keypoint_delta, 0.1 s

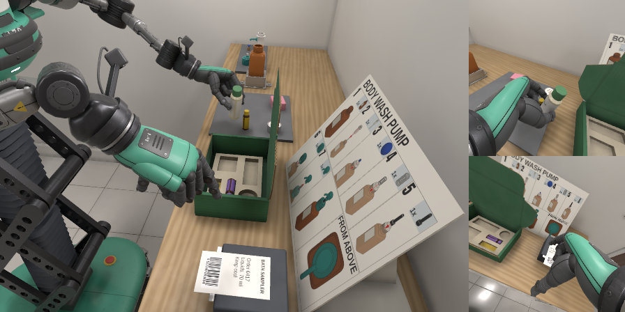R -71 346 385, 2 97 23, 100 1 -10, 72, tips 15 -12 123, 15 105 124, 6 44 75, -10 40 66, -21 39 60. L 16 426 842, 48 68 -55, -82 12 -56, 14, tips 15 -27 124, 15 -68 125, 7 -44 65, -10 -40 58, -21 -40 53. Base. Camera 535, 2 59 81, 100 -4 0

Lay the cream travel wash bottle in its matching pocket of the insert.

R500500500505501499496500500t500500500i500500501m500500500r500500500l500500500 L517475453497525532476526514t501483495i503517495m500500499r500500499l500500499 B500500500
